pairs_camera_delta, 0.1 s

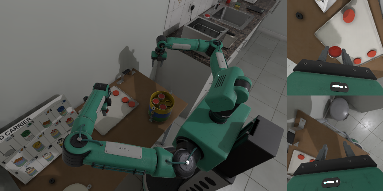R 105 -238 1299, -9 62 78, 100 2 9, 55. L -246 98 1054, -9 62 78, -5 -78 62, 44. Base. Camera 1034, 8 -62 -78

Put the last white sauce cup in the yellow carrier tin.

R: position x=+0 y=+0 z=+0 rotation rx=+0.0 ry=-0.1 rz=+0.0 | L: position x=+54 y=-17 z=-1 rotation rx=-0.1 ry=+0.2 rz=-0.1 grip=-3 | base forward=+0 left=+0 turn_left=+0.0
